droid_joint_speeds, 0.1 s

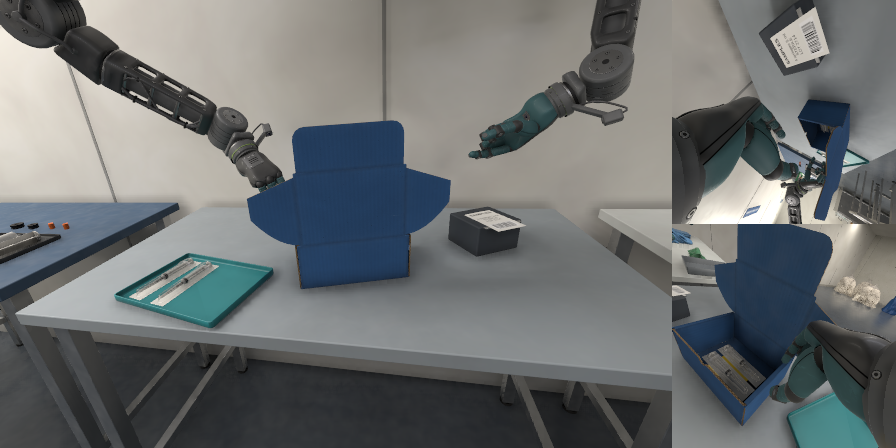R joints -34 53 -70 112 97 44 -57, 17 -113 150, 3 33 -94, 97 23 12, 26, tips 15 18 125, 16 75 126, 6 44 74, -10 40 66. L joints 19 86 -85 110 129 -56 100, 122 279 261, -2 -99 -17, 74 -13 66, 29, tips 15 -16 124, 15 -77 125, 6 -43 74, -10 -40 66. Torso joints 653. Base. Camera 672 -141 366, -91 19 -37, 23 97 -6

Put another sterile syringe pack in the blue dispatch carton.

[0.13, 0.60, -0.04, -0.10, -0.56, -0.35, 0.76, 0.73, 0.000, 0.000, 0.000, 0.000, 0.000, 0.000, 0.000, 0.000, 0.000, 0.000, 0.000, 0.000, 0.00, 0.00, 0.00, 0.00, 0.00, 0.00, 0.00, 0.70, 0.000, 0.000, 0.000, 0.000, 0.000, 0.000, 0.000, 0.000, 0.000, 0.000, 0.000, 0.000, 0.000, 0.000, 0.000, 0.00]
